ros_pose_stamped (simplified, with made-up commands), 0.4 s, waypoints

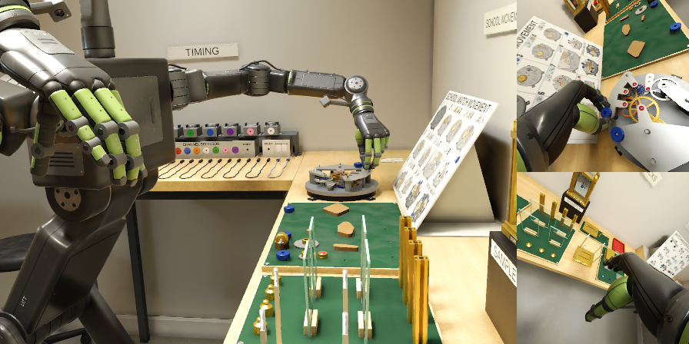R 350 -457 254, 0 0 -100, 100 0 0, 96, tips 15 -12 123, 21 106 124, 4 106 125, -13 107 122, -28 104 102. L 489 479 69, 0 -1 -100, -56 83 -1, 16, tips 15 -31 125, 25 -61 126, 6 -62 125, -10 -43 56, -22 -42 51. Base. Camera 684 -835 344, -36 91 -21, 93 35 -5
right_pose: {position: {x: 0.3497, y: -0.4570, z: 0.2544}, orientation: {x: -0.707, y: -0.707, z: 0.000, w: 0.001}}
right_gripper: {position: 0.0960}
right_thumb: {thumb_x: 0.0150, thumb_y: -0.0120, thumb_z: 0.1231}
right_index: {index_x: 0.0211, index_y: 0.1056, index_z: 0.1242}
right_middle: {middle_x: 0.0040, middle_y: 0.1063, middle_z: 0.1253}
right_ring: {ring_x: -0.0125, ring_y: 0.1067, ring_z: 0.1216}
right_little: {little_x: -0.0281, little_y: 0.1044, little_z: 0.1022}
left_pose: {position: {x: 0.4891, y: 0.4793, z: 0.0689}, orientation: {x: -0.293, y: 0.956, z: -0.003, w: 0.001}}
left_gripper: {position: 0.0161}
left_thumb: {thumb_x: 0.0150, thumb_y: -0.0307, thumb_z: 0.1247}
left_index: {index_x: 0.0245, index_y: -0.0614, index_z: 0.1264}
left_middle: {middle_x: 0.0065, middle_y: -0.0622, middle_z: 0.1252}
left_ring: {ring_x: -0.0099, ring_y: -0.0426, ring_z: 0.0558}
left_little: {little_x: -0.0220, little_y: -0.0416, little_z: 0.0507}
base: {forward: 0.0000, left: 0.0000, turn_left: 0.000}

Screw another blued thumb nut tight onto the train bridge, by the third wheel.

right_pose: {position: {x: 0.3505, y: -0.4573, z: 0.2540}, orientation: {x: -0.707, y: -0.707, z: 0.000, w: 0.001}}
left_pose: {position: {x: 0.4896, y: 0.4786, z: 0.0681}, orientation: {x: -0.011, y: 1.000, z: -0.003, w: 0.001}}
left_gripper: {position: 0.0014}
left_thumb: {thumb_x: 0.0156, thumb_y: -0.0415, thumb_z: 0.1218}
left_index: {index_x: 0.0228, index_y: -0.0528, index_z: 0.1239}
left_middle: {middle_x: 0.0062, middle_y: -0.0571, middle_z: 0.1235}
left_ring: {ring_x: -0.0100, ring_y: -0.0428, ring_z: 0.0557}
left_little: {little_x: -0.0214, little_y: -0.0412, little_z: 0.0510}
base: {forward: 0.0000, left: 0.0001, turn_left: 0.000}
